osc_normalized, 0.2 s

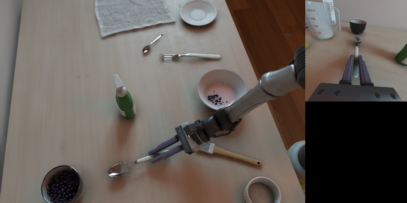R 452 314 27, 58 71 -40, 78 -63 0, 14. Camera 274 498 828, 31 -37 -88, -85 -52 -7

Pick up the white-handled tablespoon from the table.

[0.004, -0.002, 0.061, 0.021, -0.011, 0.000, 1.00]
